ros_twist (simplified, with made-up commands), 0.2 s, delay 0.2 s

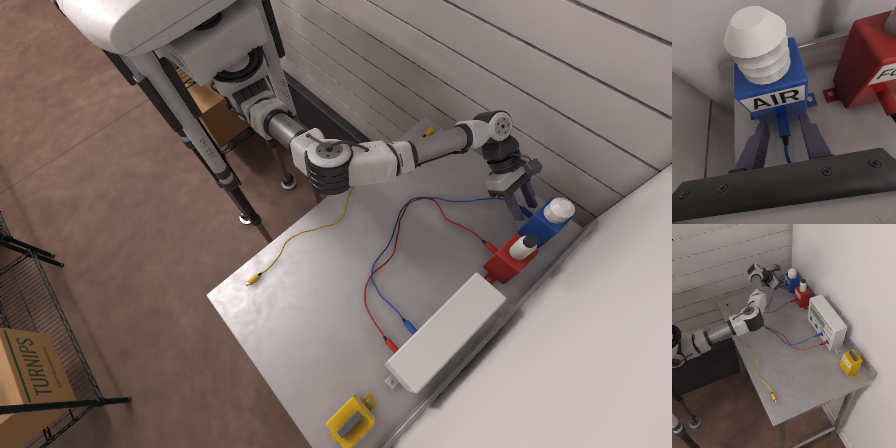R 914 276 49, 72 -5 -69, -6 -100 2, 40. Base. Camera 920 -254 803, -37 23 -90, 69 72 -10

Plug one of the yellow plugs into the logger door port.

twist: {linear: {x: -0.066, y: 0.000, z: 0.075}, angular: {x: 0.00, y: 0.00, z: 0.09}}
gripper: {position: 0.040}
cmd_vel: {linear: {x: 0.000, y: 0.000}, angular: {z: 0.00}}
